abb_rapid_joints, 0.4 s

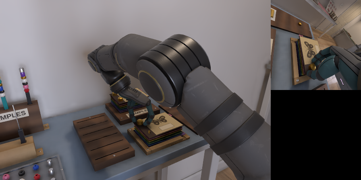R joints -21 48 -30 63 -3 102 137, 497 -37 59, 0 0 -100, -79 -61 0, 25, tips 13 21 104, 20 59 106, 5 58 105. Torso joints 425. Base. Camera 48 268 399, 77 -50 -40, -55 -84 -2
MoveAbsJ [-20.7,47.9,-29.7,62.8,-3.1,101.7,136.8], vmax, fine, tool0;
g_MoveTo 25.0;
Set_thumb [12.7,20.7,104.4];
Set_index [19.7,58.7,105.7];
Set_middle [5.2,58.0,105.0];
Set_torso [425.1];
Set_base [0.0,0.0,0.0];

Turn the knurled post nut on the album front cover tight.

MoveAbsJ [-30.1,31.1,-28.1,88.8,-22.8,73.8,111.9], vmax, fine, tool0;
g_MoveTo 25.5;
Set_thumb [12.9,20.8,104.5];
Set_index [19.7,58.6,105.7];
Set_middle [5.2,58.1,105.0];
